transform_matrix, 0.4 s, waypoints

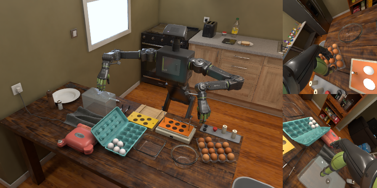R 524 -350 1055, 0 1 -100, 95 30 0, 96, tips 15 -12 123, 21 106 124, 4 106 125, -13 107 122, -28 104 102. L 439 390 969, 0 0 -100, -77 -64 0, 29, tips 15 -25 124, 24 -69 126, 6 -69 126, -10 -40 66, -22 -40 59. Base. Camera 1690 672 1910, -73 -44 -52, -52 86 1
right matrix: -0.297 0.955 0.002 0.524 0.955 0.297 0.010 -0.350 0.009 0.004 -1.000 1.055; gripper: 0.096; thumb: 0.015 -0.012 0.123; index: 0.021 0.106 0.124; middle: 0.004 0.106 0.125; ring: -0.013 0.107 0.122; little: -0.028 0.104 0.102
left matrix: 0.640 -0.769 0.002 0.439 -0.769 -0.640 -0.001 0.390 0.002 -0.001 -1.000 0.969; gripper: 0.029; thumb: 0.015 -0.025 0.124; index: 0.024 -0.069 0.126; middle: 0.006 -0.069 0.126; ring: -0.010 -0.040 0.066; little: -0.022 -0.040 0.059
base: 0.000 0.000 0.000

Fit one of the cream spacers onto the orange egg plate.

right matrix: -0.296 0.955 0.001 0.524 0.955 0.296 0.010 -0.350 0.009 0.004 -1.000 1.055
left matrix: 0.800 -0.600 0.000 0.443 -0.600 -0.800 0.004 0.450 -0.003 -0.003 -1.000 0.929; thumb: 0.015 -0.024 0.124; index: 0.023 -0.069 0.125; middle: 0.006 -0.070 0.125; little: -0.021 -0.040 0.059
